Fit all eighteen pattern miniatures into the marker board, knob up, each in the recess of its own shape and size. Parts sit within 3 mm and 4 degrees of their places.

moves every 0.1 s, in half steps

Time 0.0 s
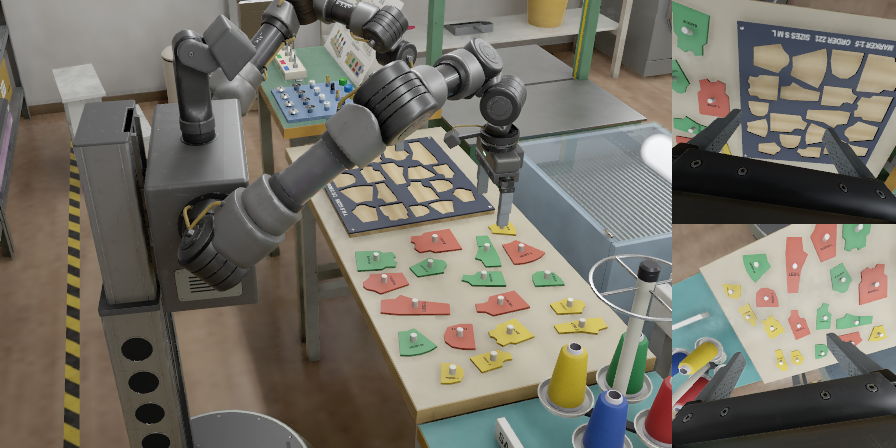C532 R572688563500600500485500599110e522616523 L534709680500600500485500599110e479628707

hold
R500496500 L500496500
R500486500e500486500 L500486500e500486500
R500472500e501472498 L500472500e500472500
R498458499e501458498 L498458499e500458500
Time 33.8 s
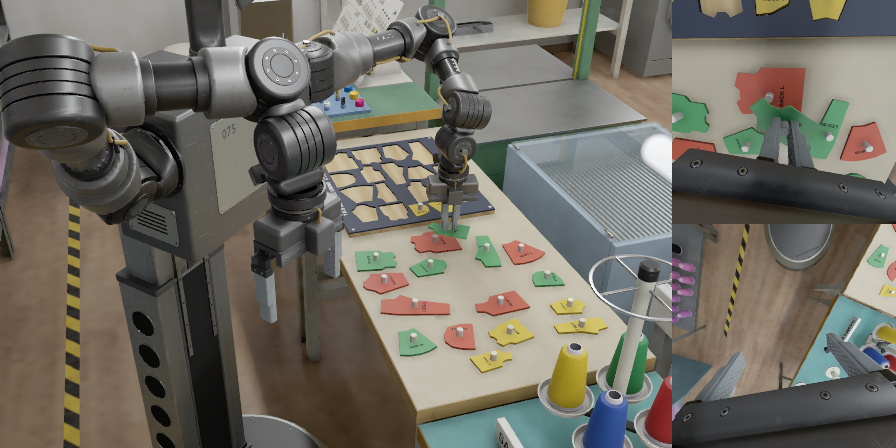C532 R488651449500600500565500576110e427575438 L563743633500600500600500501012e550643685

L448500605502532501500
L450500606500532500500
L450500604500532500500e372506572
L450500604501532498500
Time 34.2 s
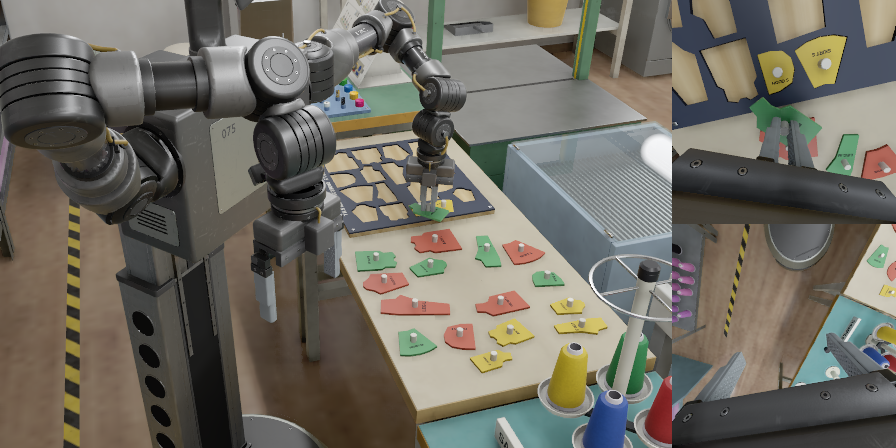C532 R488651449500600500565500576110e427575438 L553743655500600500598500479012e527644701

L449500602501532498500
L447500607502534501500
L447500607502534501500e384492526
L449500606500532500500e388490519
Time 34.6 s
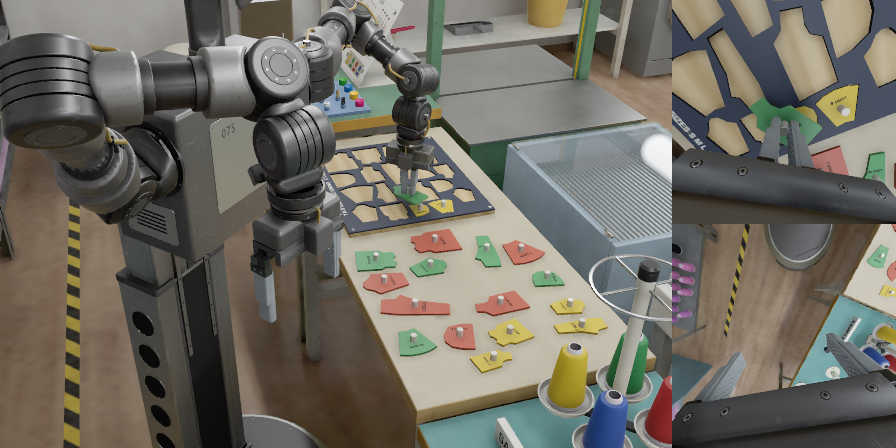C532 R488651449500600500565500576110e427575438 L542743675500600500591500457012e502643709

L450500604500532500500e398488511
L448498603500532500500e407482505
L448498603500534500500e420482503
L451500602501532498500e432478498
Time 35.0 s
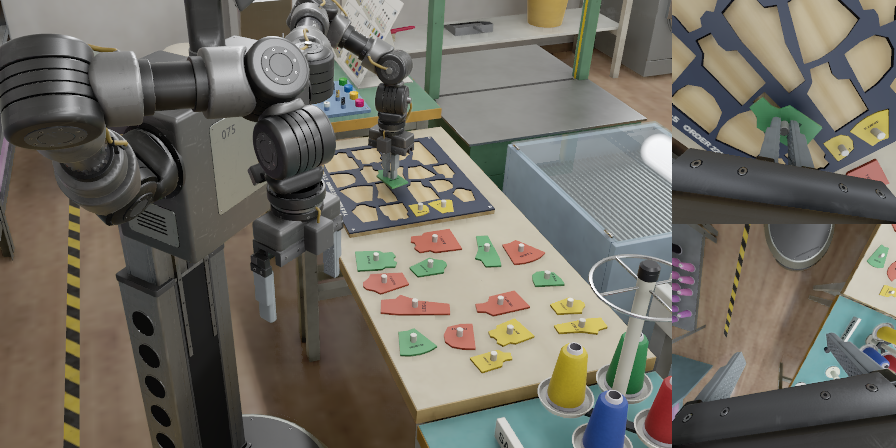C532 R488651449500600500565500576110e426575438 L532743696500600499579500439012e483640711

L455504593502530499500e449484497
L461508582502526501500e465488498
L468514564500520500500e480496498
L476520547500514500500e488506498
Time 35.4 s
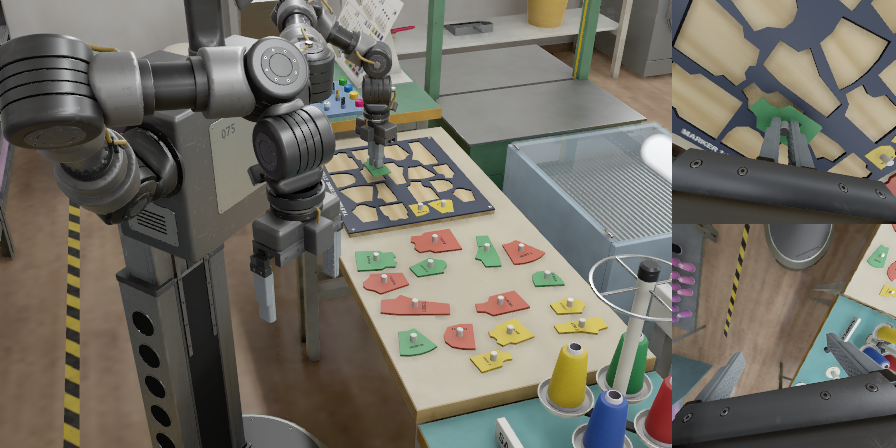C532 R488651449500600500565500576110e427575438 L524744713500600500567500426012e476638710

L486520527500510500500
L496516513
L499512502
hold
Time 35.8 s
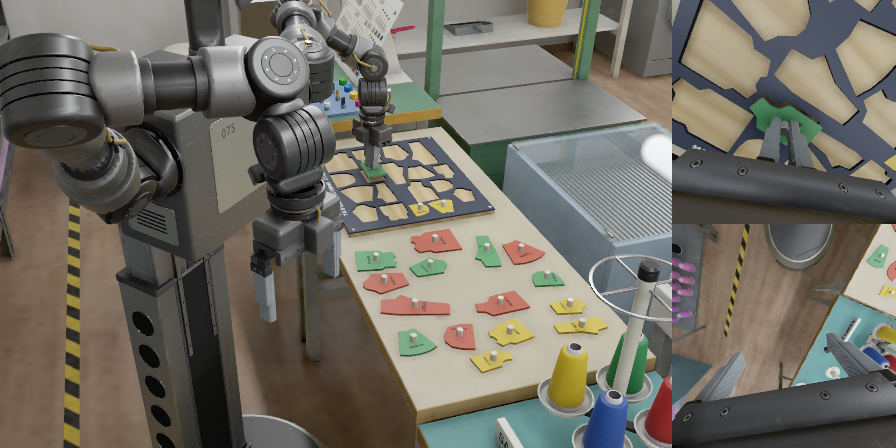C532 R488651449500600500565500576110e427575438 L522748717500600500563500423012e475639710

L500502500
L500500500
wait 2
L500506500
L501512498
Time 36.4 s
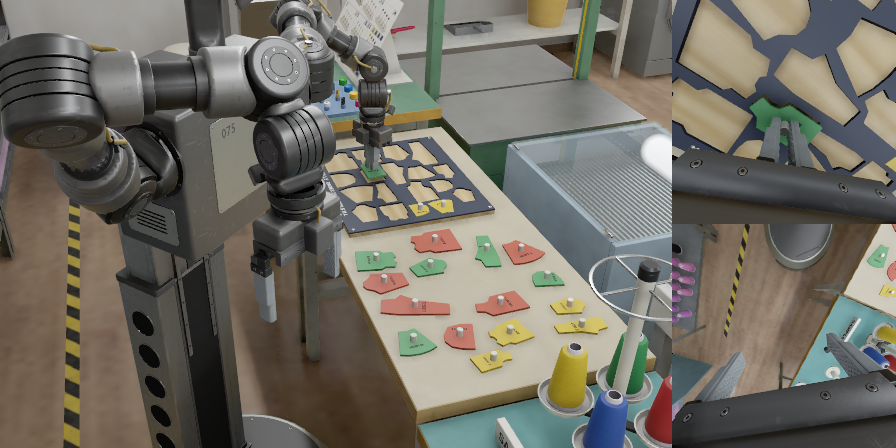C532 R488651449500600500565500576110e427575438 L522749717500600500564500423012e475640710

L501514498
L500512500
L498512499
L500510500
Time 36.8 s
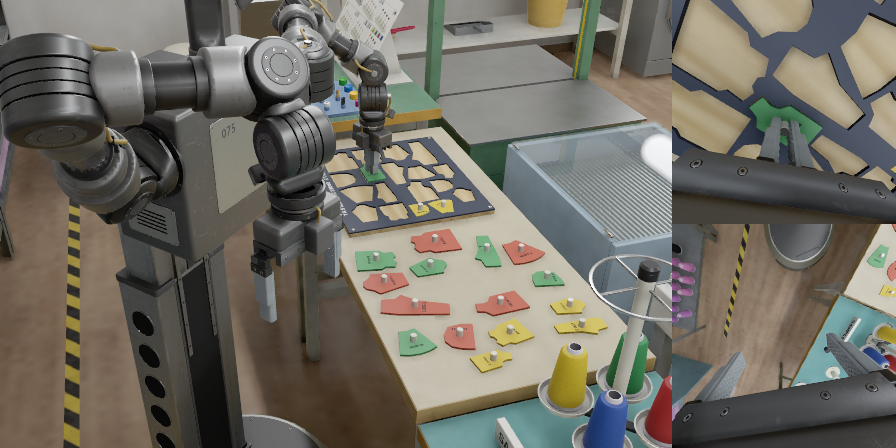C532 R488651449500600500565500576110e427575438 L522751716500600500564500423012e476642710

L500506500
hold
hold
hold
L500502500500500500521
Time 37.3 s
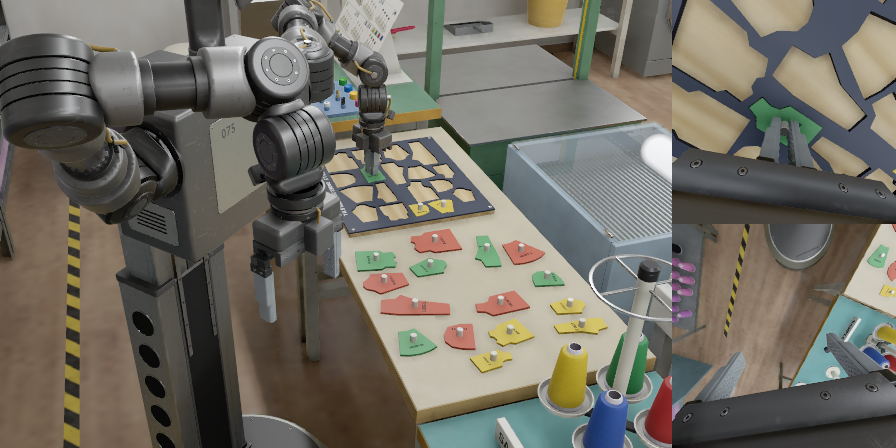C532 R488651449500600500565500576110e427575438 L522752716500600500564500423012e476642710

hold
hold
hold
hold
hold
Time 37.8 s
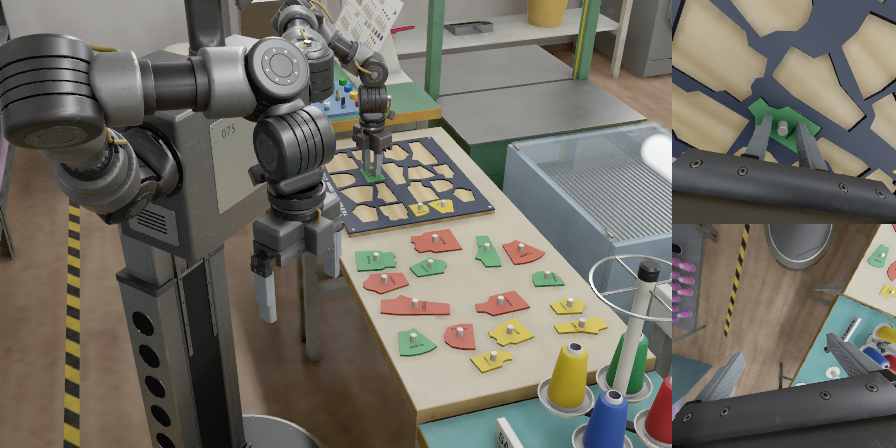C532 R488651449500600500565500576110e427575438 L523752716500600500564500423032e476642710

L498494501
L498486501
L507472490
L521462473
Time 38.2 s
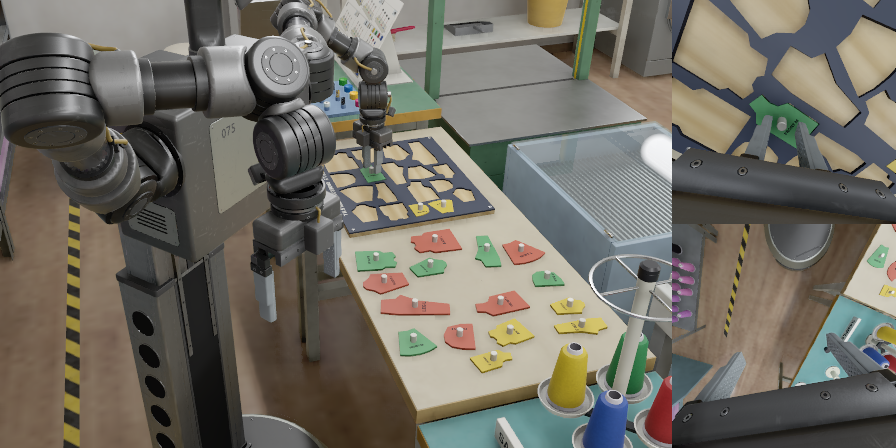C532 R488651449500600500565500576110e427575438 L523748715500600500564500423033e476640710

L538464451500498500500e520488504
L557478427e543504504
L570490412500498500500e565512505
L574498405500496500500e579518501
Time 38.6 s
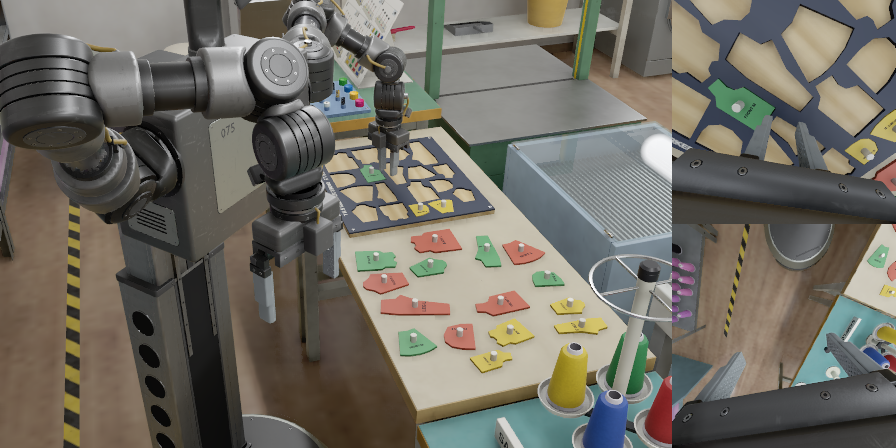C532 R488651449500600500565500576110e427575437 L534744701500600500565500424033e483640711

L574500405e589516497
L574500407500496500500e597518491
L572500407e605512485
L572500407500496500500e606510480
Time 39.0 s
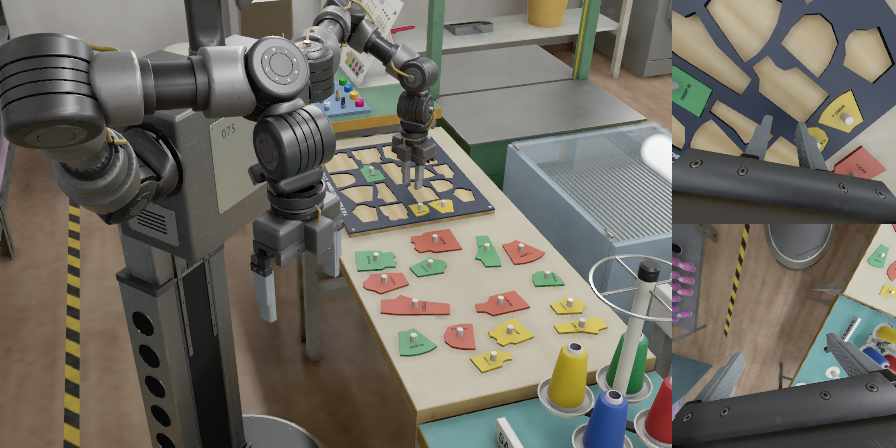C532 R488651449500600500565500576110e427575438 L549744682500600501567500425033e502643709

L572500405e611508473
L574498405500496500500e613508463
L571500409
L574500407498496499500
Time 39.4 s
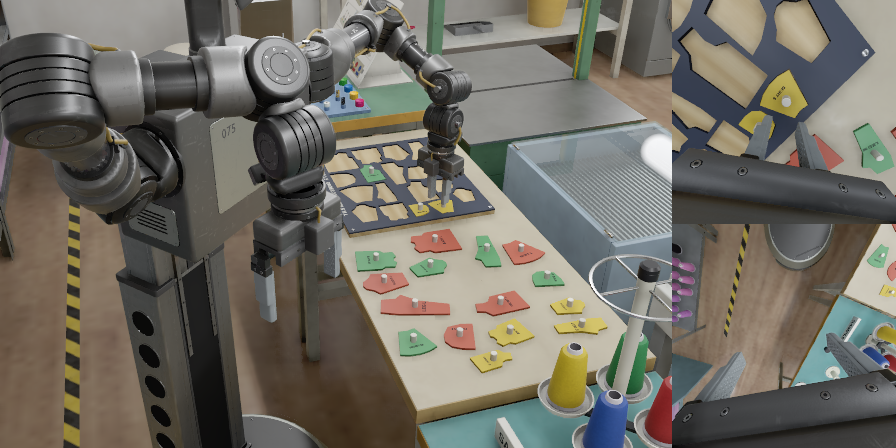C532 R488651449500600500565500576110e427575438 L564744664500600501568500427033e525644702

L572500407
L572500407500496500500
L572498405
L574498405500496500500
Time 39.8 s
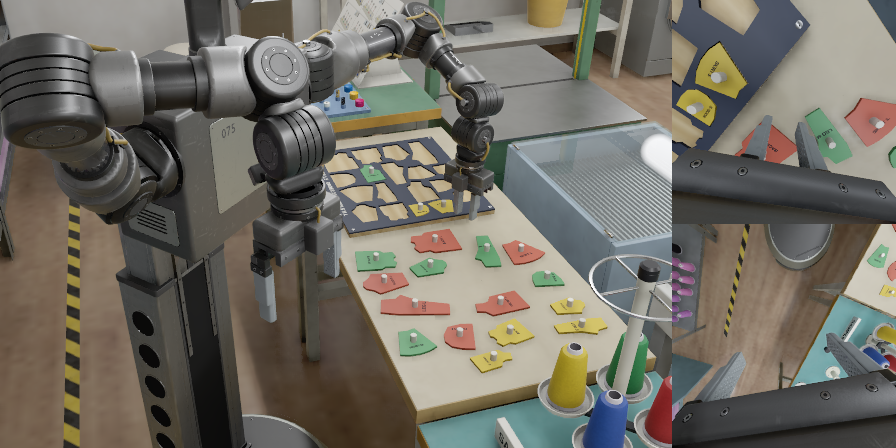C532 R488651449500600500565500576110e427575438 L578744645500600500570500429033e546643689

L574500407
L572500407500498500500e580492413
L572498407500498500500
L574498405500496500500
